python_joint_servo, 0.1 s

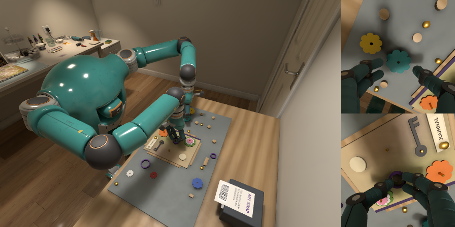R joints 115 34 -74 93 92 -91 -74, 471 35 51, 0 0 -100, -93 38 0, 14, tips 0 -16 146, 12 15 147, -12 15 147. L joints 103 76 -68 120 -84 88 8, 446 206 58, 0 0 -100, 50 -86 0, 50, tips 0 34 145, 12 -33 146, -12 -33 146. Torso joints 385. Base. Camera 690 -394 641, -36 64 -67, 88 47 -3
right.servo_j([2.004, 0.599, -1.290, 1.627, 1.609, -1.580, -1.291])
right.gripper.move(0.014)
right.move_thumb(0.000, -0.016, 0.146)
right.move_index(0.012, 0.015, 0.147)
right.move_middle(-0.012, 0.015, 0.147)
left.servo_j([1.794, 1.327, -1.192, 2.092, -1.470, 1.543, 0.139])
left.gripper.move(0.050)
left.move_thumb(0.000, 0.034, 0.145)
left.move_index(0.012, -0.033, 0.146)
left.move_middle(-0.012, -0.033, 0.146)
torso.move(0.385)
base.move(0.000, 0.000, 0.000)

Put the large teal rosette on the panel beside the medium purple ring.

right.servo_j([1.998, 0.593, -1.294, 1.618, 1.609, -1.580, -1.296])
right.gripper.move(0.000)
right.move_thumb(0.000, -0.010, 0.143)
right.move_index(0.012, 0.008, 0.145)
right.move_middle(-0.012, 0.011, 0.145)
left.servo_j([1.771, 1.315, -1.204, 2.082, -1.491, 1.531, 0.128])
left.gripper.move(0.044)
left.move_thumb(0.000, 0.031, 0.145)
left.move_index(0.012, -0.032, 0.146)
left.move_middle(-0.012, -0.031, 0.146)
